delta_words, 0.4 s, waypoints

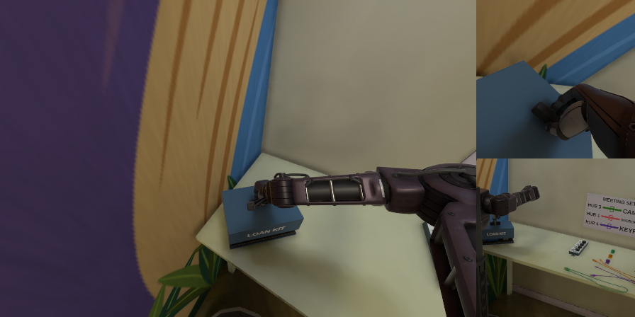R 76 476 328, 1 100 3, -21 -2 98, 10, tips 12 25 104, 19 48 106, 4 48 105, -9 35 47, -18 36 43. Base. Camera 1392, 0 65 76, 100 0 0

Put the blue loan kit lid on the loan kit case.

R down 10 close 10t502516494i499491497m500492497r500500500l500500500 B500500500
